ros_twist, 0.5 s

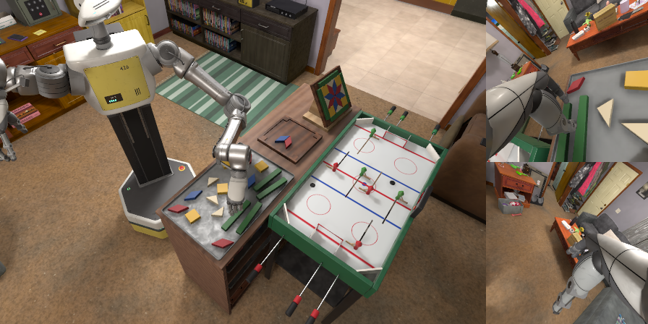R 376 -368 437, 0 0 -100, 91 -42 0, 104, tips 9 -10 133, 25 112 135, 7 113 135, -11 113 131. L 733 230 97, 0 -1 -100, -83 56 -1, 25, tips 14 -22 134, 17 -79 136, 7 -47 80, -11 -44 71. Base. Camera 1293 -21 1129, -56 30 -77, 46 89 0

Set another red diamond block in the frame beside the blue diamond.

right_twist: {linear: {x: 0.000, y: -0.001, z: 0.000}, angular: {x: 0.00, y: 0.00, z: 0.00}}
right_gripper: {position: 0.104}
right_thumb: {thumb_x: 0.000, thumb_y: 0.000, thumb_z: 0.000}
right_index: {index_x: 0.000, index_y: 0.000, index_z: 0.000}
right_middle: {middle_x: 0.000, middle_y: 0.000, middle_z: 0.000}
right_ring: {ring_x: 0.000, ring_y: 0.000, ring_z: 0.000}
left_twist: {linear: {x: 0.131, y: -0.150, z: -0.060}, angular: {x: 0.00, y: 0.00, z: -0.53}}
left_gripper: {position: 0.024}
left_thumb: {thumb_x: 0.000, thumb_y: 0.000, thumb_z: 0.000}
left_index: {index_x: 0.000, index_y: 0.000, index_z: 0.000}
left_middle: {middle_x: 0.000, middle_y: 0.000, middle_z: 0.000}
left_ring: {ring_x: 0.000, ring_y: 0.000, ring_z: 0.000}
cmd_vel: {linear: {x: 0.000, y: 0.000}, angular: {z: 0.000}}
